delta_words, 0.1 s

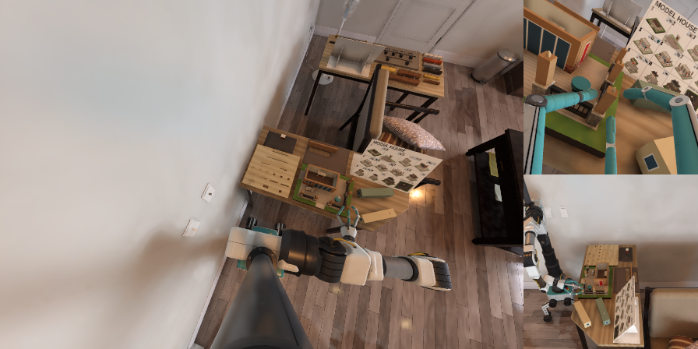R 550 1135 202, 31 37 88, 94 1 -33, 45, tips 0 -29 200, 25 14 200, -25 15 199. Base. Camera 1213, -1 93 36, 100 1 0

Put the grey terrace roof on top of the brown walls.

R left 6 up 24 near 17 tipleft 1 open 1t500500500i500500500m501500500 B500500500
